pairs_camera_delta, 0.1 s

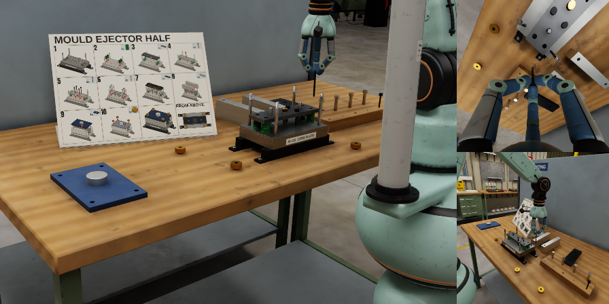R 239 -227 1460, -1 93 35, -77 -24 60, 6, tips 0 -12 146, 10 6 146, -9 5 146. Base. Camera 1380, 4 -94 -35

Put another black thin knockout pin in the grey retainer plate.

position x=-43 y=+1 z=-38 rotation rx=-0.2 ry=-4.7 rz=-1.5 grip=-6 thumb thumb_x=+0 thumb_y=+10 thumb_z=-5 index index_x=-13 index_y=-7 index_z=-7 middle middle_x=+13 middle_y=-7 middle_z=-8 | base forward=+0 left=+0 turn_left=+0.0
